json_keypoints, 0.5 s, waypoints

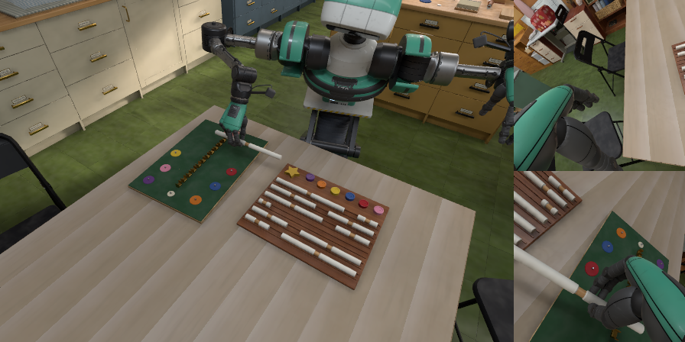R 429 -312 96, -19 6 -98, 95 -23 -20, 10, tips 15 34 125, 24 59 125, 6 59 125, -10 42 56, -22 41 51. L 454 366 318, 0 0 -100, -98 -18 0, 96, tips 15 12 123, 21 -106 124, 4 -106 125, -13 -107 122, -28 -104 102. Base. Camera 1214 -52 760, -69 -17 -70, -26 97 2
{"right": {"points": [452.6, -319.5, 213.4, 414.8, -308.2, 99.0, 443.7, -315.3, 92.8], "thumb": [15.2, 34.0, 124.6], "index": [24.0, 59.4, 125.3], "middle": [6.4, 59.4, 124.8], "ring": [-10.0, 41.9, 56.2], "little": [-21.8, 41.1, 51.0]}, "left": {"points": [453.9, 366.6, 437.9, 397.0, 355.5, 317.8, 511.0, 376.9, 317.9], "thumb": [15.1, 12.0, 123.1], "index": [21.1, -105.7, 124.2], "middle": [4.0, -106.2, 125.3], "ring": [-12.5, -106.9, 121.5], "little": [-28.1, -104.4, 102.2]}, "base": [0.0, 0.0, 0.000]}

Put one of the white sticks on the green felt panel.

{"right": {"points": [378.3, -425.6, 195.4, 332.8, -412.4, 84.7, 351.3, -416.6, 78.4], "thumb": [16.9, 49.2, 119.7], "index": [23.0, 53.3, 122.9], "middle": [6.0, 53.3, 122.1], "ring": [-10.1, 42.1, 56.0], "little": [-21.4, 41.1, 50.9]}, "left": {"points": [453.8, 366.7, 437.8, 397.0, 355.7, 317.8, 511.0, 377.2, 317.9]}}
